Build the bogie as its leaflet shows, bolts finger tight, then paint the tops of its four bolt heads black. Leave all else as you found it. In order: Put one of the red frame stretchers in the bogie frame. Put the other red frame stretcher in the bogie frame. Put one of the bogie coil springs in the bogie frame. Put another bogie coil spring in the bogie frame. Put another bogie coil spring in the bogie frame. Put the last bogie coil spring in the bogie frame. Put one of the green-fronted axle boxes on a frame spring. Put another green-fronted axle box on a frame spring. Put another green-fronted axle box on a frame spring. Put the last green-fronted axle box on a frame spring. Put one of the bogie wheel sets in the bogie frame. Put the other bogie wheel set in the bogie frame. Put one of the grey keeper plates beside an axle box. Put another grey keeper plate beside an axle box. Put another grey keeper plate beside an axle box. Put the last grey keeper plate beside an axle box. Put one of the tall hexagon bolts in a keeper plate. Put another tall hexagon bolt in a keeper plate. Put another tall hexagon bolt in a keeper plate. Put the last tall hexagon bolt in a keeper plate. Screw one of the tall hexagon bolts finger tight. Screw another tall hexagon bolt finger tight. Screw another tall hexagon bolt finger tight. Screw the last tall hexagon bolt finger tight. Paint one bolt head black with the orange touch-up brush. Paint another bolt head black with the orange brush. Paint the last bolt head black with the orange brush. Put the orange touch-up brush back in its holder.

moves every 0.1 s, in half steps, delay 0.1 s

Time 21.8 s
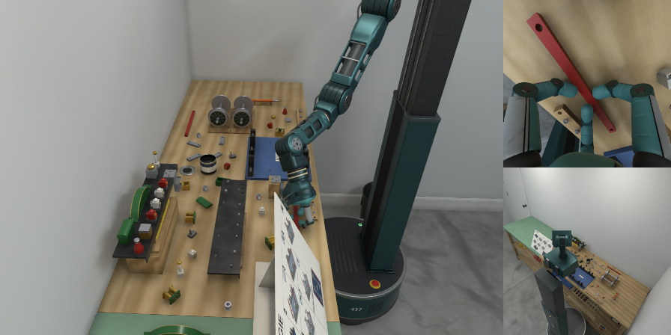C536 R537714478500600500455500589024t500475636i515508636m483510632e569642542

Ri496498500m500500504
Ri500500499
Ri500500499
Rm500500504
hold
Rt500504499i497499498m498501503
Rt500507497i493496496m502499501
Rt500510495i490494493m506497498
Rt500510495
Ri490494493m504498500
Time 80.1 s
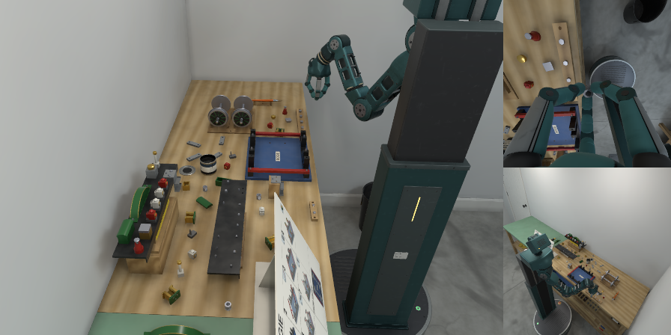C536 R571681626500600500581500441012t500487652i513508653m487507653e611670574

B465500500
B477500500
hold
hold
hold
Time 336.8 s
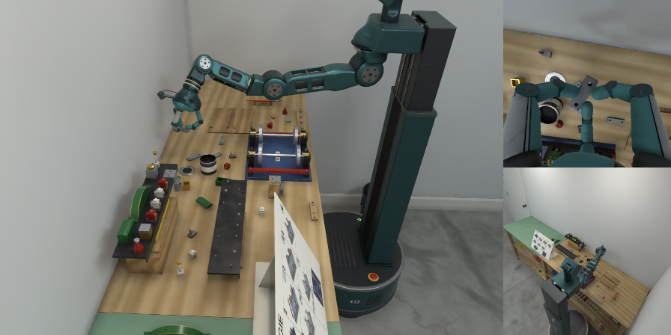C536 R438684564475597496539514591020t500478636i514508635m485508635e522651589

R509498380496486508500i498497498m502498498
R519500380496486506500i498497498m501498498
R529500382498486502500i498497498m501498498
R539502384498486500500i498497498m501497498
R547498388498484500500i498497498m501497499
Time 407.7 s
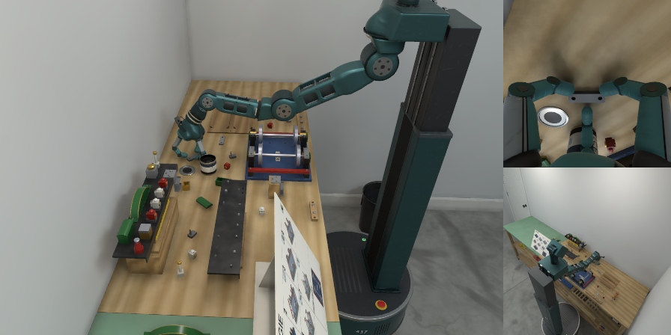C536 R447715566500600500598500517042t500470636i525515636m475515636e530659565

hold
R500504500
hold
Rt500505500i496498500m504498500
hold
hold
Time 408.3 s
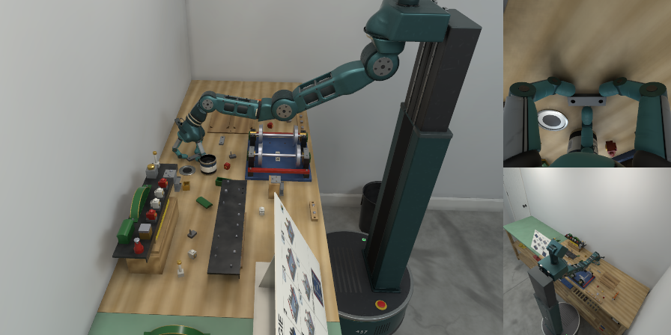C536 R447715566500600500598500517038t500473636i524514636m476514636e530659565

Rt500503501i496498501m504498501
hold
Rt500503500i496498500m504498500
Rt500503500i496498500m504497500
Rt500504500i496498500m501500500
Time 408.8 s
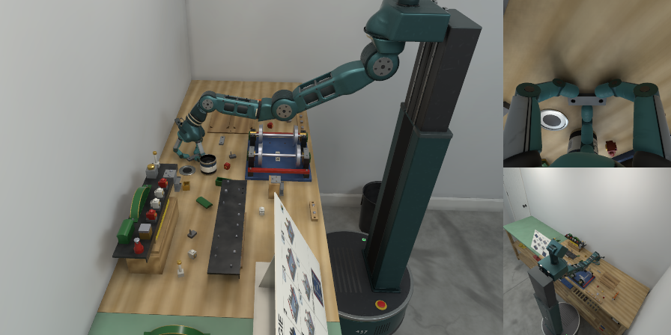C536 R447715566500600500598500517026t500478636i518511636m481511636e530659565

Ri500500501
Rt500504500i501501500
Rt500500499i498499499m503498499
Rt500501498i495497497m506497497
Rt500502497i493496496m508496496
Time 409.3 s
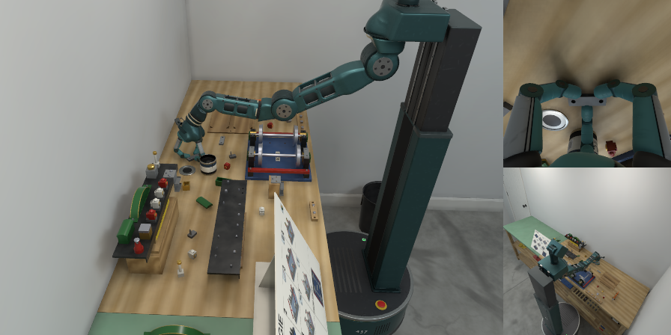C536 R447715566500600500598500517024t500481636i517510636m481511636e530659565

hold
hold
Rt500502499
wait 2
R500496502
R500488502m507496497
R500480500
R500478500
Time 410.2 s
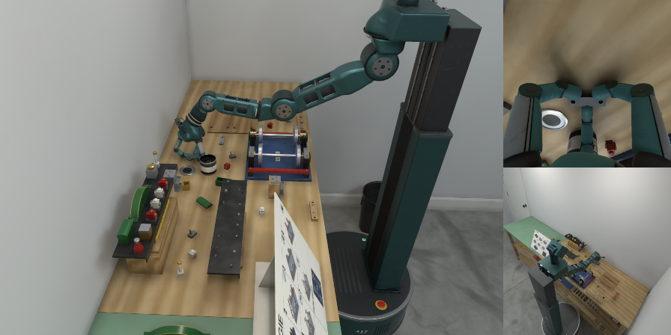C536 R447714566500600500598500517022t500482635i515509635m481511636e530659565

hold
R500494500
R500498500
hold
hold
R500494500
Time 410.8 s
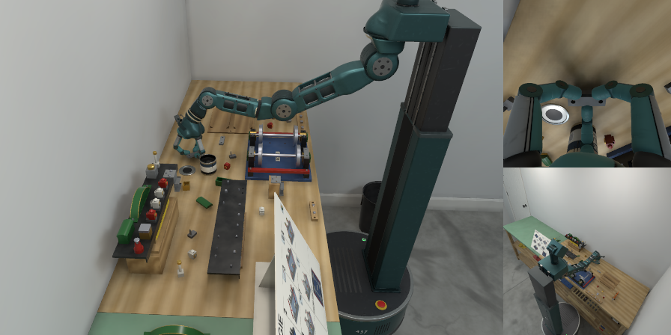C536 R447712566500600500598500517022t500482635i515508635m481511636e530659565

R500484500e500486500
R500470500e500472500
R500460500e500460500
R502452500e500458500
R502446500e500454500
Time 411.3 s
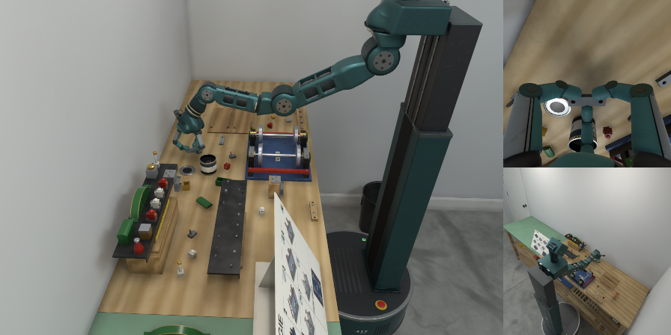C536 R447705566500600500598500517022t500482635i515508635m481511636e530654565

R500448500e500454500
R500454500e500454500
R500456500e500456500
R500458500e500456500
R500456500e500456500
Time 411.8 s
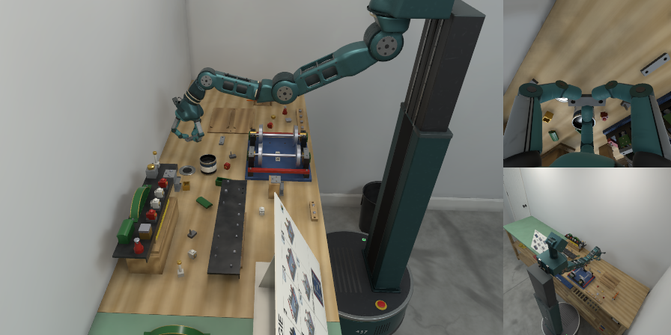C536 R447692566500600500598500517022t500482635i515508635m481511636e530640565

R500454500e500456500
R500456500e500456500
R500458500e500456500
R500456500e500456500
R500458500e500458500
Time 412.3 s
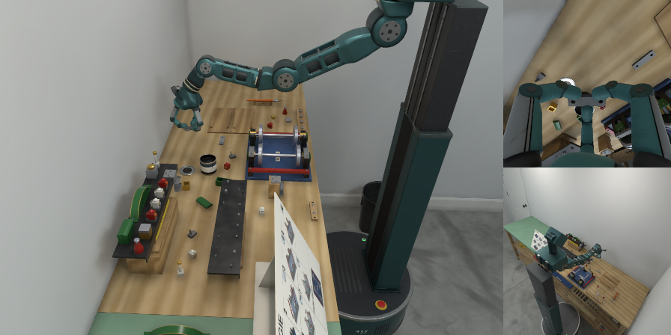C536 R447681566500600500598500517022t500482635i515508635m481511636e530629565

R500458500e500458500
R502460500e500458500
R502454500e500456500
R500454500e500454500
R500454500e500456500
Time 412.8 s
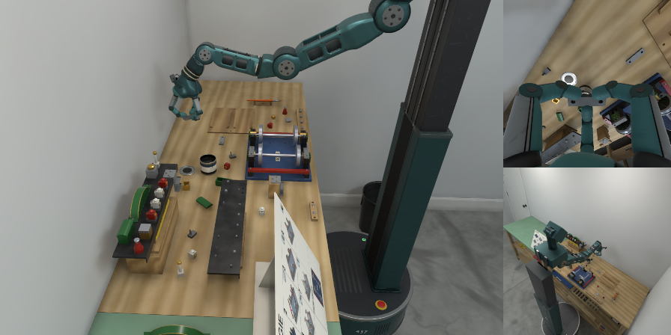C536 R447671566500600500598500517022t500482635i515508635m481511636e530620565

R500458500e500456500
R500466500e500458500
R500476500e500466500
Re500482500
hold
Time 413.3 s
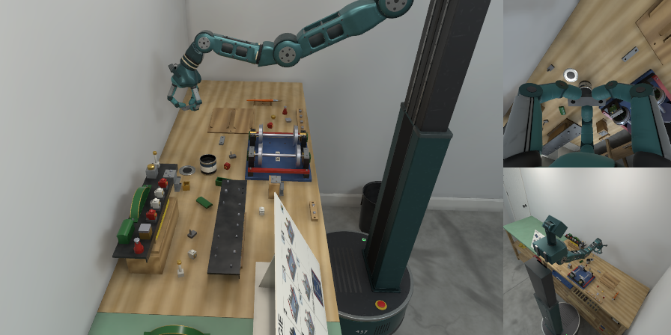C536 R447662566500600500598500517022t500482635i515508635m481511636e530609565

hold
hold
hold
R518502491500488502500
R539508482500476504500
R571518469502458504500
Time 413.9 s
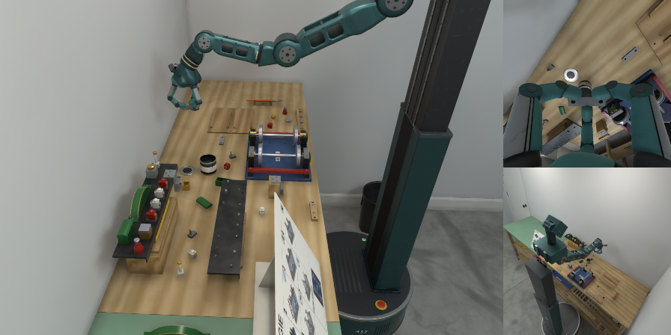C536 R448662565500600500598500520022t500482635i515508635m481511636e531611565

R591522460502446506500
R602526456502438506500
R604526456500436508500
R602526454502436508500
R600528454502436506500
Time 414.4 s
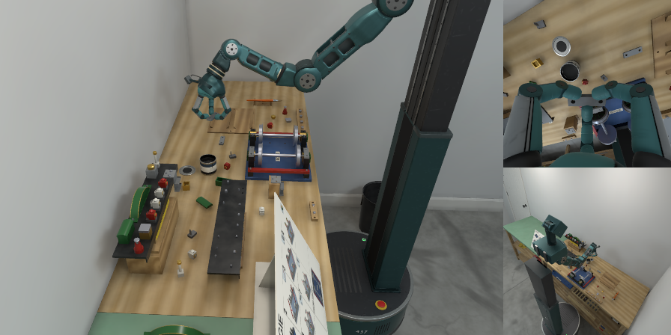C536 R472668555492600500575506566022t500482635i515508635m481511636e554636563

R600528454504434506500
R602528456504432506500
R602526456504432506500
R602526454506430506500
R600528454506428508500
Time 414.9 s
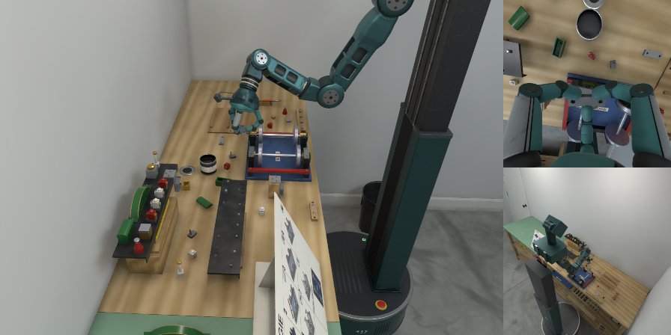C536 R498675543485599498526506596021t500482635i515508635m481511636e573646560

R600530456506428508500
R596540458506430506500
R589552460506434504500
R563574469508450492500
R537590481509468480500
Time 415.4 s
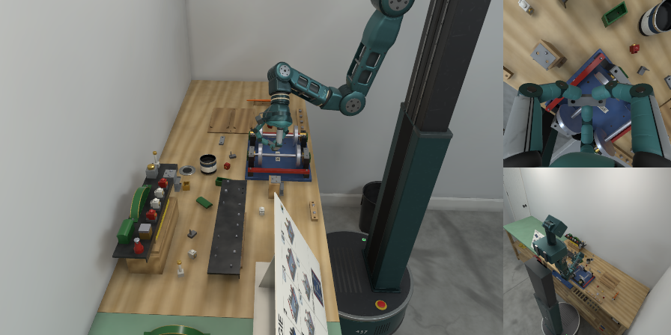C536 R520684533481598495471500596021t500482635i515508635m481511636e587651558

R514582491511486474500
R502560498509496474500
R496530500505500484500
R500510500
R502500500
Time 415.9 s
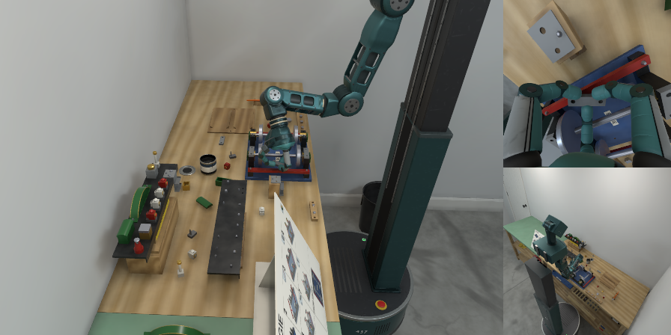C536 R525701531500600500457500590021t500482635i515508635m481511636e583650557

hold
hold
R498500500496500504500
R498502500492500508500
R500512500
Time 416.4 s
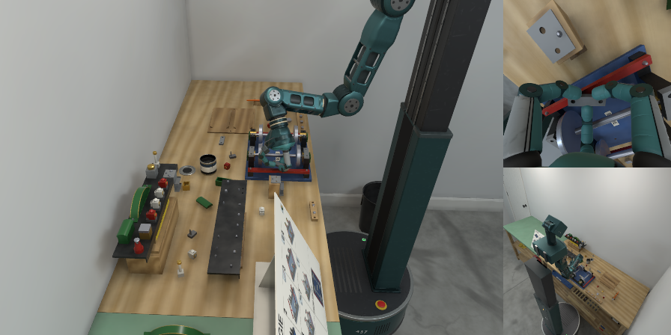C536 R525701531499600499457500590021t500482635i515508635m481511636e583650557

R500520500
R500520500
R500512500
Rt500499500i499499499m505497498
Rt500496501i503502500m501500499
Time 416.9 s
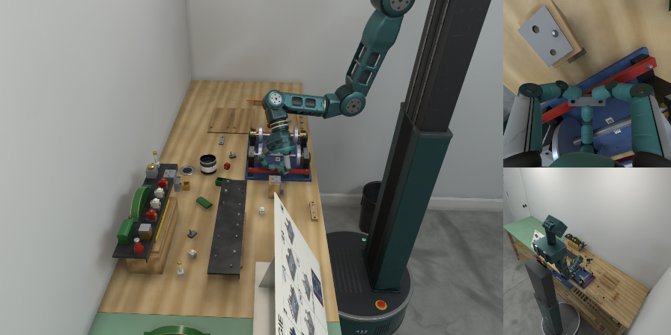C536 R525705531496600497457501590021t500482635i515508635m481511636e585650557

R500500500t500494501i506504501m498501500
Rt500494501i507504501m497502500
Rt500496501
Rt500499501
R500500500m498501500
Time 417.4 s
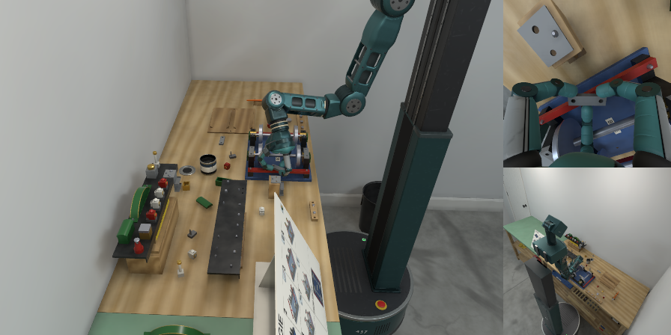C536 R525705530496600497457501590032t500475636i521512636m479512636e585650557

Rm498501500
R500492500m497501501
R500484502
R500478500
R500478500500504500500t500497500i502501500m498501500
R498482496500528498500t500492501i507504502m494503501
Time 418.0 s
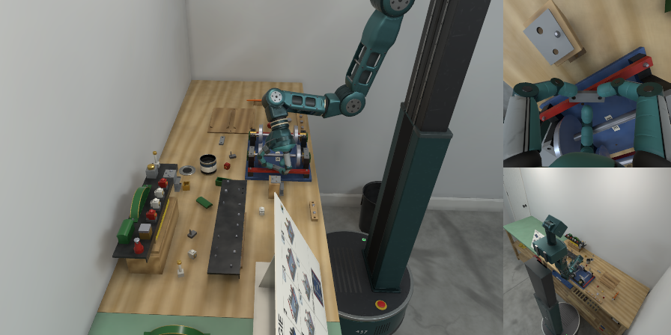C536 R525702531496600497458501591035t500475637i522513636m477514637e585650557

R498488496500556496500t500489506i512507509m490506509
R498490494500572496500t500484515i513508515m489506514
R496490492502574498500t500483513i512507511m488507511
R496492498502576496500t500487508i515508509m490506507
R492494500500578496500t500489503i516509505m493504503
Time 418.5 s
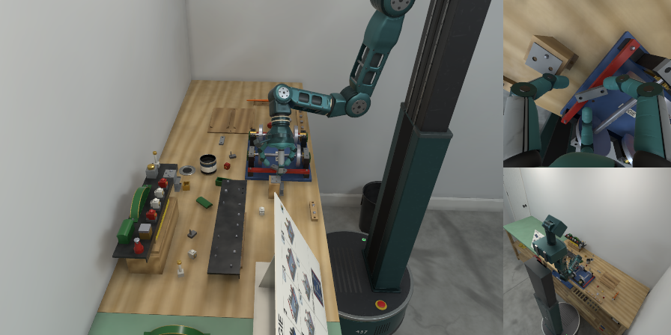C536 R525698528498600499506501600065t500460650i534519650m462522650e592651558

R490496496500578496500t500490500i514508503
R490494492500572498500t500492499i509505501
R494496492500546498500t500493499i500500499
R498498494t500494500i496498499
Rt500499501i495497499
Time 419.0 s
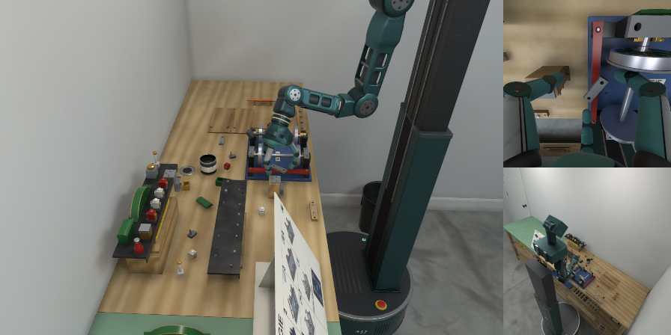C536 R523697528500600499557500582088t500448651i548527654m457525652e596652558

Rt500501501i497498499
Rt500502501
Rt500502501
Rt500502501
hold
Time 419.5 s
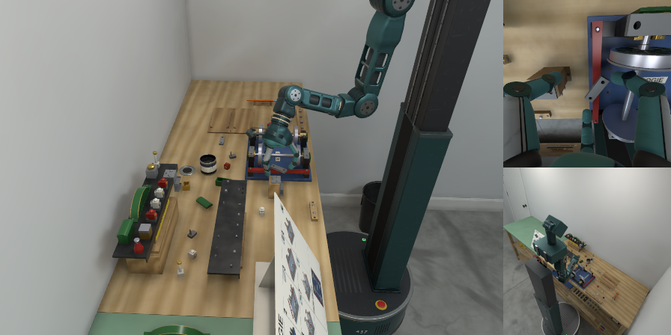C536 R523697528500600499557500582084t500449652i543525652m457525652e596652558

R502502500502500500500t500502500
R504502502
Rt500501500
hold
hold
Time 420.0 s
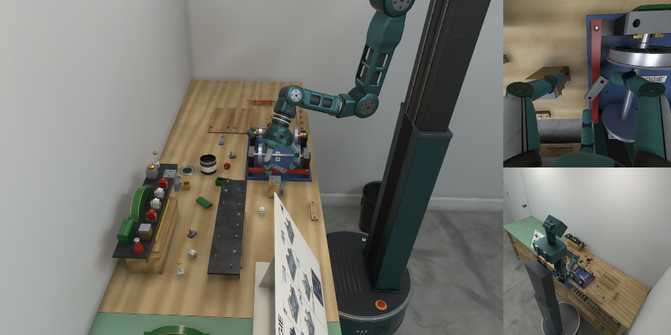C536 R523697528500600500557500582083t500451653i543525652m457525652e596652558

R498508498500500500500t500499500
R498518498500502500500
R498524498t500498500
R500524498t500497500
R502520498t500497500
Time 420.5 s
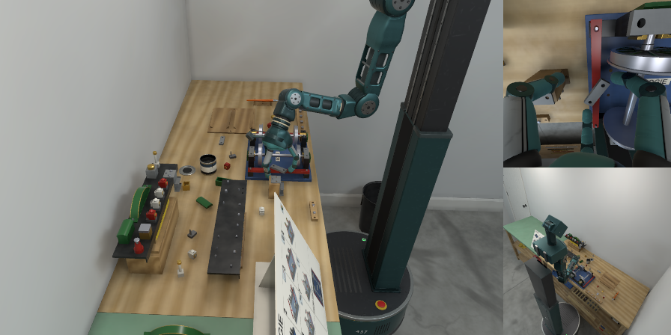C536 R523701528500600500558500581083t500451652i543525652m457525652e597652558

R502516498t500497500
hold
hold
hold
Rt500505500i495497500m505497500
Rt500511495i490494493m510494493
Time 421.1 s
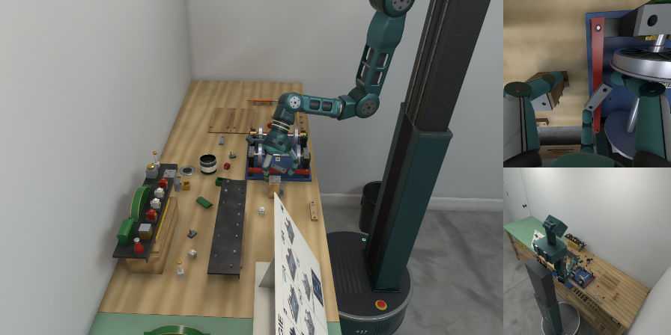C536 R523703528500600500559500581085t500448652i543525652m457525652e597652558

Rt500512494i490494491m510494491
Rt500511491i494497493m505497493
Ri500500502m499500502
Rt500503499i496498500m504498500
Rt500503501i492495498m509495498
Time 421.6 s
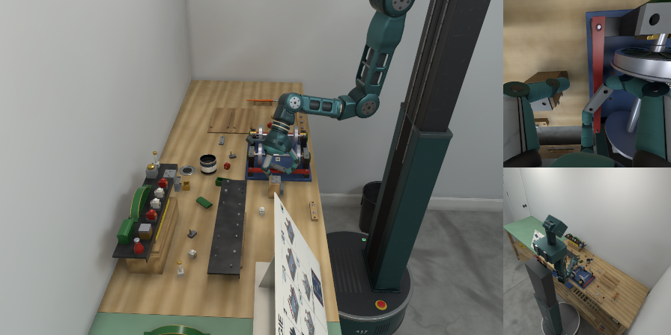C536 R523703528500600500558500581064t500463643i536521646m464521646e597652558

Rt500504501i490494496m510494496
R498500500i491495497m509495497
hold
hold
hold
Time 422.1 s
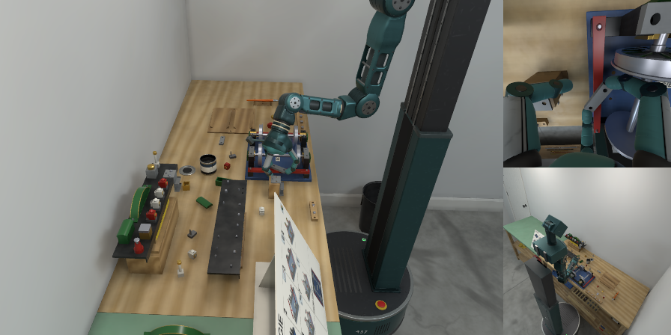C536 R523703528500600500558500581059t500467644i535520646m465520646e597652558

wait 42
R498498500
hold
hold
hold
R500492500
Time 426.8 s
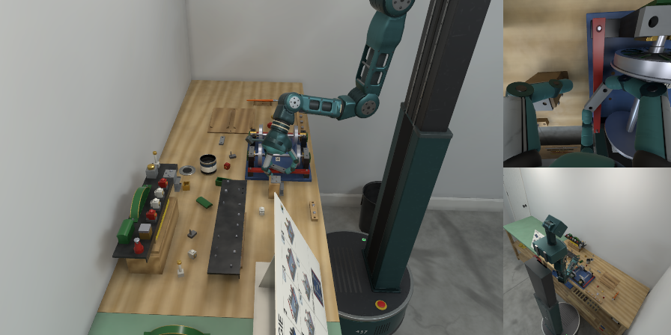C536 R523703528500600500558500581059t500467644i535520646m465520646e597652558

R500484500
R500480500
R500476500
R500456502
R498434506498504502500
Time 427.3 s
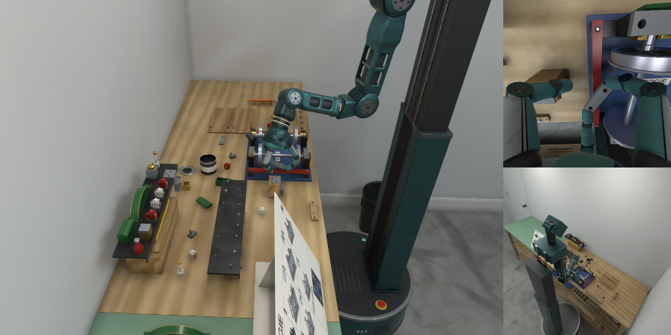C536 R523697528500600500558500581059t500467644i535520646m465520646e596652558

R489418524498514504500
R480418547498528502500
R467436573500542502500
R460460592500552502500
R454480602500556502500
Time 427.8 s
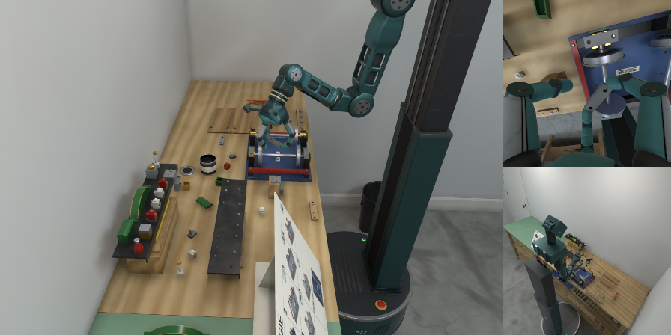C536 R517680542497600499578503562059t500467644i535520646m465520646e591651559

R454490602500556504500
R454498602500556504500
R456500602500554504500
R454502602502552504500
R456508600502550504500
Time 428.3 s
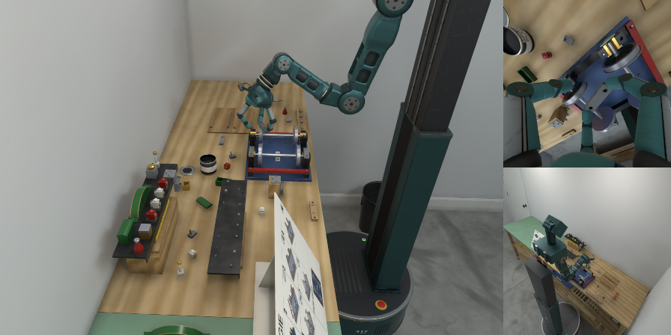C536 R507679565494600500597506523059t500467644i535520646m465520646e587651562

R461532588502542504500
R471558567500532502500
R483566537500516494500
R492554512499506486500
R498530498500500488500
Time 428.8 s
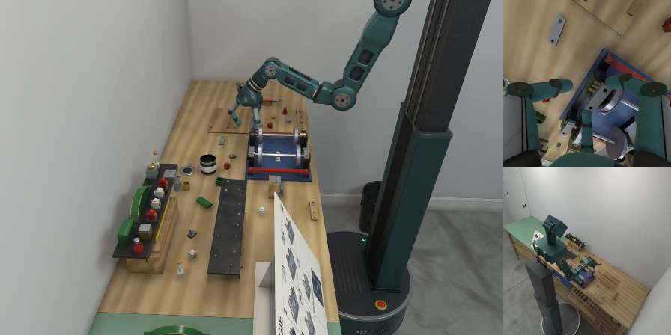C536 R499690583498600501600502495059t500467644i535520646m465520646e580649566

R500512496
hold
hold
R502502500498500500500
R502506502
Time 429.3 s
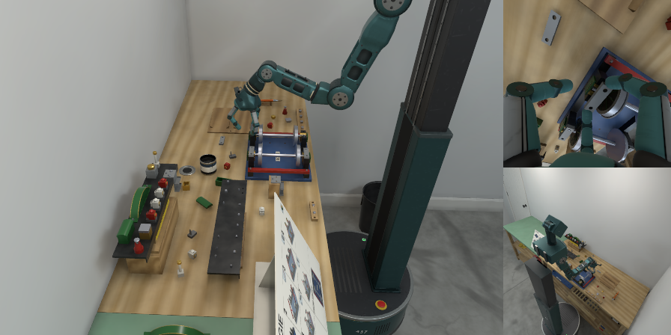C536 R499692582500600500600500495059t500467644i535520646m465520646e579648566

hold
hold
R498498500498500500500
hold
hold
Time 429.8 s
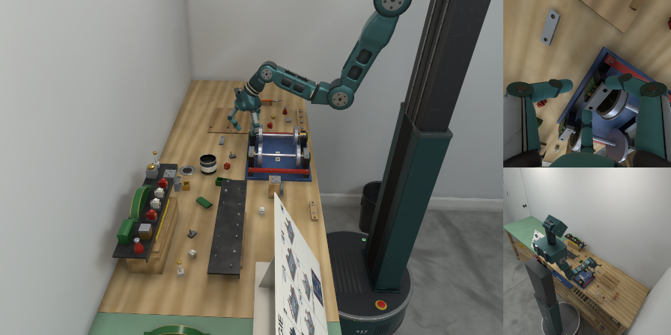C536 R499693582500600499600500495059t500467644i535520646m465520646e579648566

hold
R502508500
R502514500502500498500
R502516500
R500510500
R500506500
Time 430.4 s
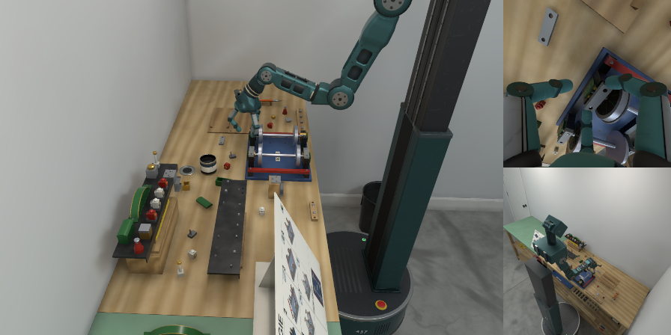C536 R499695583501600500600499495059t500467644i535520646m465520646e579648566

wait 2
Rt500499502i493496499m507496499
Rt500494504i498499502m502499502
Rt500488507i504502505m496502505
Rt500488506i506503505m494503505
Ri506503504m495503504
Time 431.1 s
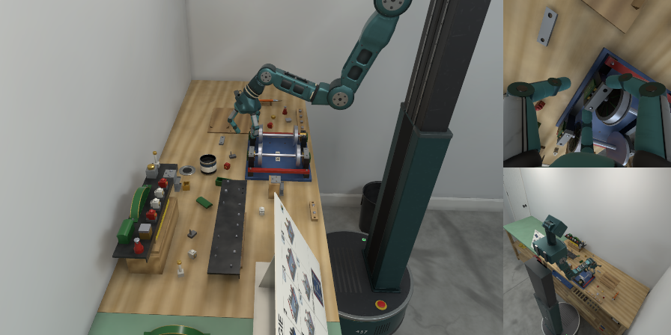C536 R499695583501600500600499495066t500461649i536521649m464521649e579648566

Ri503502502
hold
Ri499500500
R500494500
R500486500m501500500
R500470500
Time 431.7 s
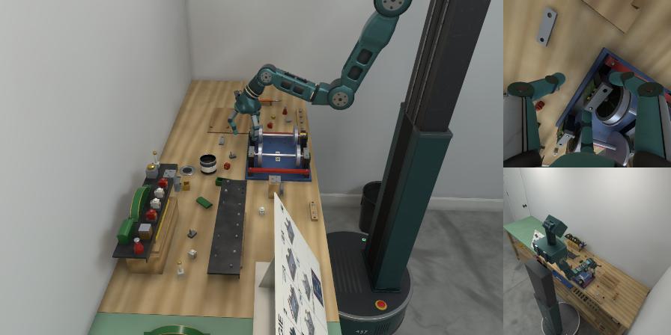C536 R499695583501600500600499495079t500453652i541524653m458524653e579648566

R500452500
R500452500
hold
R500494500
hold
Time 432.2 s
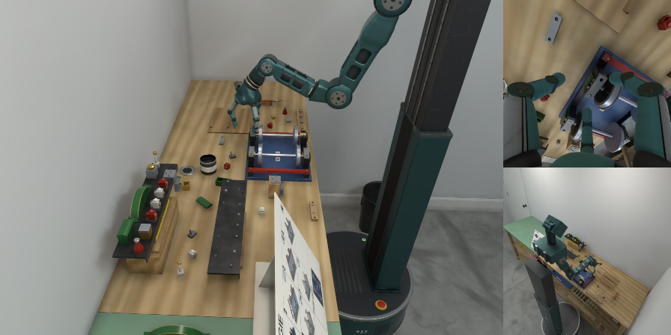C536 R499687583501600500600499495078t500453652i541524652m459524653e578648567

hold
R492494504500500504500t500506497i495497497m505497497
R478492511500500508500t500510491i490494490m510494489
R449514524500502506500t500512487i490494487m510494487
R421542537500502500500t500511488i490494488m510494488
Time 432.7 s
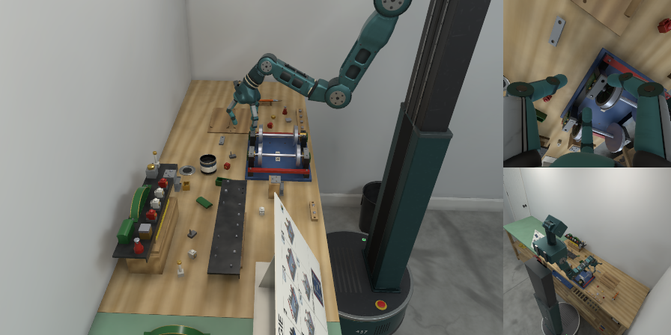C536 R496686584498600500600502495060t500461646i533519646m467519646e575647568

R404558548500502498500t500507496i500500501m500500501
R406560548500502498500t500501501i498499502m502499502
R429556535t500496503i498499497m502499497
R459546520500502500500t500498497i498499494m502499494
R484526509t500503496i499499496m501499496
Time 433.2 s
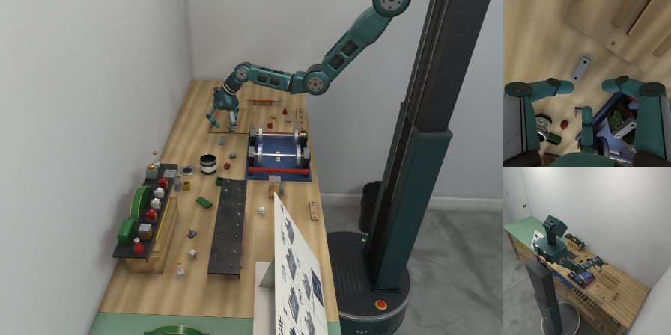C536 R477698594500600499600500493048t500467641i528516641m472516641e558637574

R498508502t500501497i501501499m499501499
Rt500503497i497498498m503498498
Rt500499500i498499500m501499500
R498504500t500499501i499499499m501499499
R500518500t500501500i497498499m503498499
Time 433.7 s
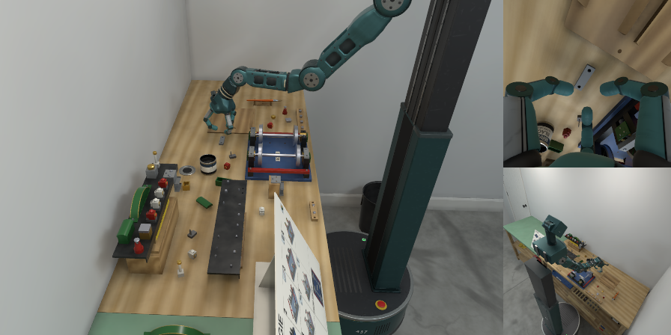C536 R475702595500600499600500492043t500469636i525515636m475515636e555635575

R500534500502500500500t500499500i499500500m501500500
R500544500t500502499i497498499m502499499
R500544500t500501500i502501501m498501501
R500540500t500501500i499500500m501500500
R500534500t500501500i502501501m498501501
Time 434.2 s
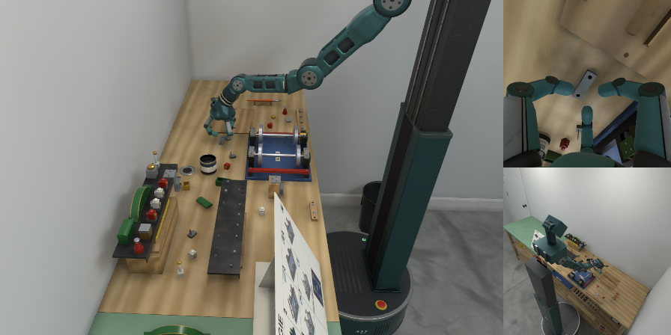C536 R475710595500600500600500492040t500469636i523513636m476514635e553633575

R500524500
R500516500
R500508500
hold
hold
